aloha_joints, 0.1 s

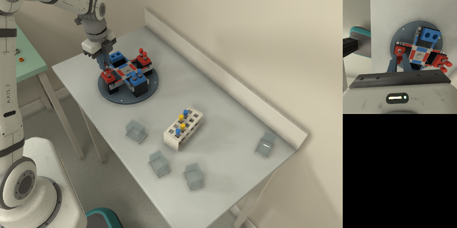R joints -43 27 106 0 47 110, 438 346 129, 0 0 -100, 92 39 0, 14. Torso joints 515. Base. Camera 230 -432 818, 33 52 -79, 85 -53 1
[-0.742, 0.467, 1.848, -0.002, 0.823, 1.911, 0.13, 0.515, 0.000, 0.000, 0.000]

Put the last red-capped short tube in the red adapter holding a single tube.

[-0.742, 0.488, 1.861, -0.002, 0.788, 1.911, 0.08, 0.515, 0.000, 0.000, 0.000]
